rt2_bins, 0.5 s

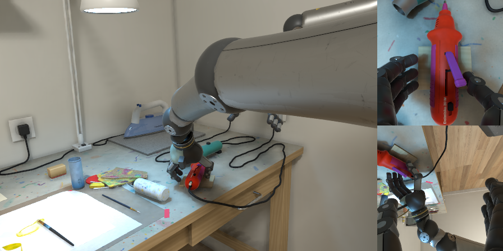R 623 -237 204, 0 63 -78, -100 6 4, 126, tips 0 -76 145, 23 74 147, 0 74 147, -23 74 147. L 759 -126 37, 27 -46 -85, -87 -49 -1, 67, tips 0 43 145, 23 -41 147, 0 -41 146, -23 -41 146. Camera 165 460 420, 69 -67 -27, -70 -71 -4

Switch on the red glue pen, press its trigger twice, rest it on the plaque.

0 128 128 128 128 128 128 0 128 128 128 128 128 128 128 128 128 128 128 128 124 135 144 128 128 128 120 128 128 128 128 128 128 128 128 128 128 128 128
